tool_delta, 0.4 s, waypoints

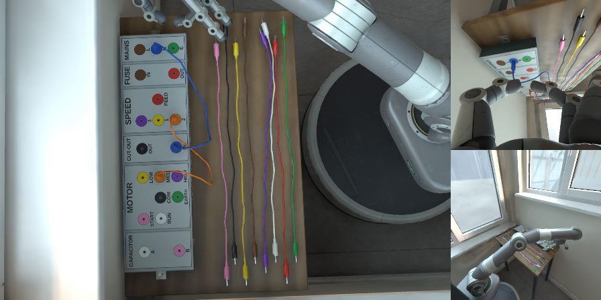R -141 1246 433, -8 80 -59, 98 -6 -21, 16, tips 0 -21 158, 30 125 157, 0 18 160, -30 125 157. Base. Camera 1373, -1 99 12, 100 1 0

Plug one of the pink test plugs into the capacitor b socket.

R488539489509547471500t500500500i500500500m500500500r500500500
